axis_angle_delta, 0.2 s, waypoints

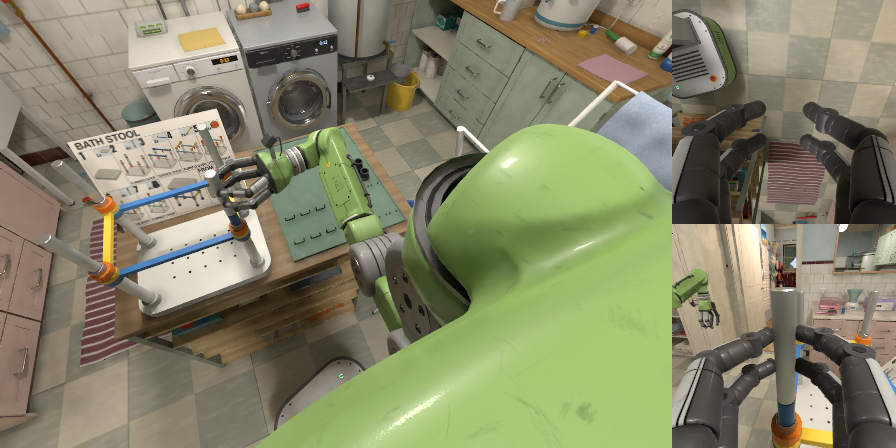R 511 -102 357, 13 99 -1, 99 -13 0, 15, tips 18 -15 145, 18 17 146, -18 16 146, -18 -15 145. L 163 585 162, 0 0 -100, 26 97 0, 34, tips 18 25 146, 18 -25 146, -18 -25 147, -18 25 147. Base. Head -40 57. Camera 85 -44 798, 41 -35 -84, -65 -76 0

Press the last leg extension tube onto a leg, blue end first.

right position: 0.0 -0.1 0.0; rotation: -0.95 -0.29 -0.08 0.1; gripper: 0.1; thumb: 0.0 2.0 -1.0; index: 0.1 -3.3 -1.8; middle: 0.1 -3.2 -1.8; ring: 0.1 2.9 -1.5
left rotation: 0.70 -0.72 0.00 0.1; gripper: 3.5; thumb: 0.0 0.0 0.0; index: 0.0 0.0 0.0; middle: 0.0 0.0 0.0; ring: 0.0 0.0 0.0
